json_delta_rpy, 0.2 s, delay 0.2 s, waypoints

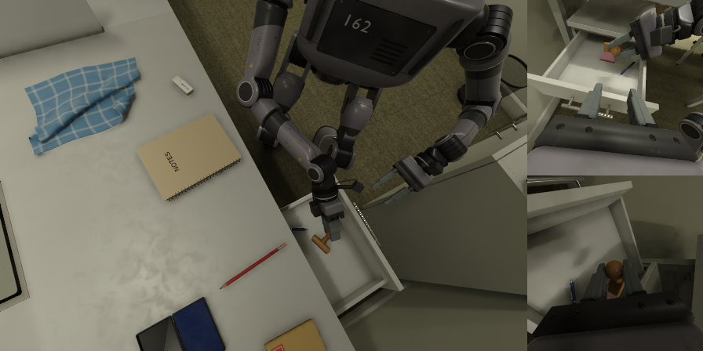R 554 105 143, 58 52 -63, 58 28 77, 30. L 407 210 190, 67 -51 -54, -63 -78 -4, 46. Camera 706 -146 848, -34 1 -94, -30 95 12

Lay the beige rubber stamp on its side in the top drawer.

{"right": {"position": {"x": 10.9, "y": 18.3, "z": -84.3}, "rotation": {"roll": -3.0, "pitch": -1.8, "yaw": 5.5}, "grip": 0.22}, "left": {"position": {"x": 0.1, "y": 0.0, "z": 0.1}, "rotation": {"roll": 0.0, "pitch": 0.0, "yaw": -0.4}}}
